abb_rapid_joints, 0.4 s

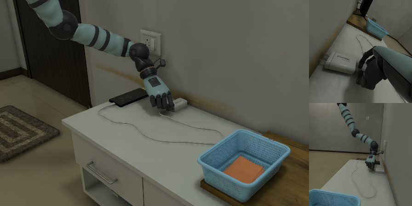R joints 13 22 49 67 -44 36, 394 -299 9, 9 -11 -99, -30 -95 8, 0, tips 14 35 109, 21 54 110, 5 45 63, -12 43 56, -28 40 51. Torso joints 9. Base. Camera -378 -1063 568, 62 66 -44, 72 -69 -2
MoveAbsJ [12.9,21.8,49.3,67.2,-43.8,36.4], vmax, fine, tool0;
g_MoveTo 0.0;
Set_thumb [14.0,35.1,108.6];
Set_index [21.5,54.0,109.5];
Set_middle [5.0,44.6,62.8];
Set_ring [-11.8,43.3,55.7];
Set_little [-27.7,39.9,50.9];
Set_torso [9.2];
Set_base [0.0,0.0,0.0];

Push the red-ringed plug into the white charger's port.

MoveAbsJ [13.0,24.3,45.6,67.8,-44.3,40.1], vmax, fine, tool0;
Set_thumb [18.0,45.1,104.6];
Set_index [20.5,41.0,99.6];
Set_middle [5.0,44.6,63.1];
Set_ring [-11.6,42.8,55.9];
Set_little [-27.4,39.6,50.9];
Set_base [0.0,0.2,0.0];
